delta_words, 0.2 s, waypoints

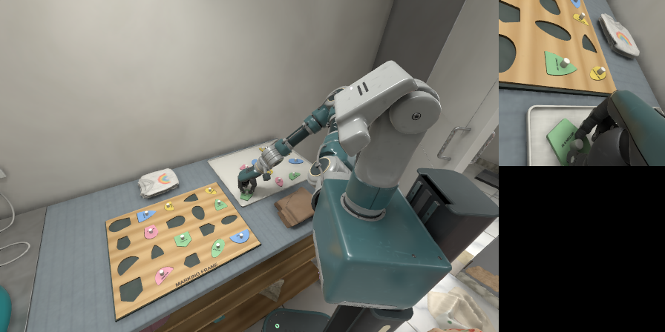R -2 709 755, 1 100 2, -100 1 10, 7, tips 15 30 125, 16 59 125, 7 44 74, -10 40 66, -22 39 60. Base. Camera 735, 1 60 80, 100 -2 0

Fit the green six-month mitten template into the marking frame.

R right 1 up 1 close 1t500500500i501496500m500500500r500500500l500500500 B500500500
